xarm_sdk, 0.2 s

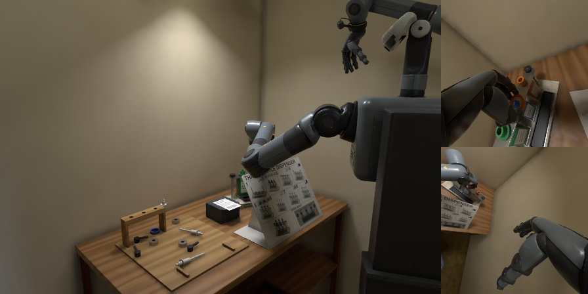R 387 117 691, -6 -39 -92, 89 39 -23, 96, tips 17 -13 122, 29 106 123, 6 107 125, -18 107 121. L 535 515 216, -3 0 -100, -100 3 3, 34, tips 17 -23 123, 26 -74 124, 6 -73 124, -14 -42 57. Base. Camera -967 267 653, 93 29 -23, 29 -96 -1
right.set_servo_cartesian([386.8, 116.8, 690.6, -165.9, 19.0, 118.3])
right.set_gripper_position(850)
right.move_thumb(16.8, -12.8, 121.9)
right.move_index(29.1, 106.0, 123.5)
right.move_middle(5.6, 107.0, 124.6)
right.move_ring(-18.0, 106.8, 121.1)
left.set_servo_cartesian([535.0, 514.9, 216.4, 178.0, 0.0, -91.7])
left.set_gripper_position(305)
left.move_thumb(16.9, -22.5, 123.3)
left.move_index(26.0, -73.7, 124.4)
left.move_middle(5.6, -73.2, 124.2)
left.move_ring(-13.5, -42.3, 57.0)
base.move(0.0, 0.0, 0.0)

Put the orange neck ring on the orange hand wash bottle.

right.set_servo_cartesian([387.0, 116.8, 690.5, -165.9, 18.9, 118.3])
right.move_thumb(16.8, -12.7, 121.9)
right.move_index(29.1, 105.9, 123.5)
left.set_servo_cartesian([582.9, 496.5, 222.8, 178.5, 0.0, -91.7])
left.set_gripper_position(172)
left.move_thumb(17.9, -32.6, 121.1)
left.move_index(25.1, -68.1, 123.6)
left.move_middle(5.6, -68.9, 123.2)
left.move_ring(-13.3, -41.6, 57.6)
